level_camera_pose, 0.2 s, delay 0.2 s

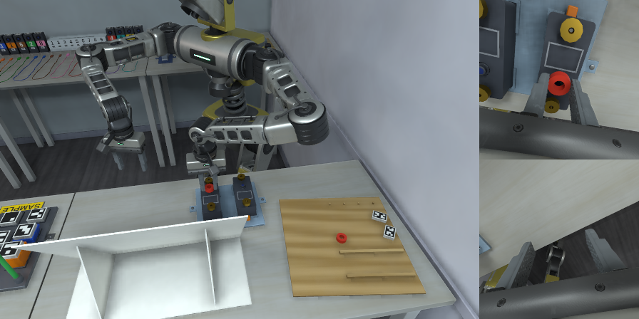R -358 640 761, 0 100 0, -99 0 12, 68. L -112 680 704, 0 100 0, -99 0 -14, 27. Base. Camera 772, -2 63 77, 100 2 0
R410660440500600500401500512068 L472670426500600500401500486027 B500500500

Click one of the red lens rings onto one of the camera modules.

L472670427500600500401500486015
